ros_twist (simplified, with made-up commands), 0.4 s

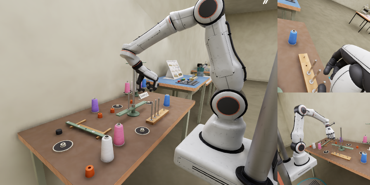R 528 -79 214, 14 -11 -98, -60 -80 0, 15, tips 24 41 155, 25 93 156, 9 61 105, -14 57 93, -31 56 84. Base. Camera -11 640 458, 62 -73 -27, -76 -65 3

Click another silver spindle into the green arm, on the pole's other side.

twist: {linear: {x: -0.115, y: -0.005, z: -0.090}, angular: {x: 0.02, y: -0.03, z: 0.07}}
gripper: {position: 0.015}
thumb: {thumb_x: 0.000, thumb_y: 0.000, thumb_z: 0.000}
index: {index_x: 0.000, index_y: 0.000, index_z: 0.000}
middle: {middle_x: 0.000, middle_y: 0.000, middle_z: 0.000}
ring: {ring_x: 0.000, ring_y: 0.000, ring_z: 0.000}
little: {little_x: 0.003, little_y: 0.000, little_z: 0.003}
cmd_vel: {linear: {x: 0.000, y: 0.000}, angular: {z: 0.000}}
